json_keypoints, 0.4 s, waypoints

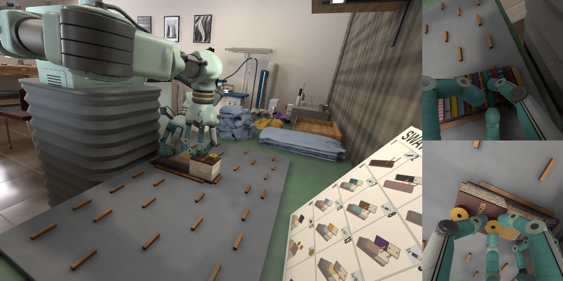R 433 13 93, -1 0 -100, -99 12 1, 18, tips 0 -16 146, 15 8 146, -14 9 146. L 303 17 50, 1 -75 -66, -99 -9 9, 10, tips 0 0 146, 16 -10 109, -16 -9 108. Base. Camera 693 -481 330, -39 86 -34, 90 44 8
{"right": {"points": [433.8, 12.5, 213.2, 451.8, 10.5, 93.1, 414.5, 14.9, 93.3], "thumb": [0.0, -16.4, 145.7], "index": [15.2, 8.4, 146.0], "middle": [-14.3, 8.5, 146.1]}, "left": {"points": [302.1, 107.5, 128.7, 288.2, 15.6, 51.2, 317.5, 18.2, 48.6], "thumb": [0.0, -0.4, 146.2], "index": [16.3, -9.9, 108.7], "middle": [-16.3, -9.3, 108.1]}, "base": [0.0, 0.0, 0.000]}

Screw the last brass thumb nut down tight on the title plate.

{"right": {"points": [433.1, 12.9, 214.7, 442.2, 6.1, 94.7, 424.6, 20.3, 94.7], "thumb": [0.0, 6.4, 131.9], "index": [-14.8, -6.6, 124.0], "middle": [14.6, -10.4, 124.1]}, "left": {"points": [302.0, 106.9, 119.6, 284.9, 16.4, 40.8, 319.2, 19.6, 37.3], "thumb": [0.0, 7.8, 150.8], "index": [16.3, -9.2, 109.1], "middle": [-16.1, -9.3, 108.2]}, "base": [0.2, 0.1, 0.000]}
